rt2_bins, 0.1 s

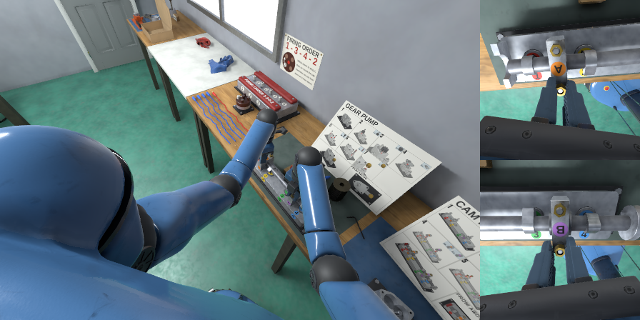R 552 71 121, 0 0 -100, -29 -96 0, 19. L 649 258 122, 0 0 -100, -69 -73 0, 14. Base. Camera 96 39 846, 54 32 -78, 51 -86 0

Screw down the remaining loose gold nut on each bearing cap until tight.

0 128 128 128 128 128 128 254 127 128 128 128 129 129 254 128 128 128
